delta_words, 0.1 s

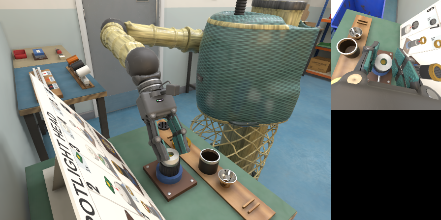R 25 321 362, 35 69 -63, -87 -1 -49, 42. Camera 420, 2 51 86, 100 -3 0

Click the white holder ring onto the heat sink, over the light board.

R up 3 away 1 tipaway 0 open 12
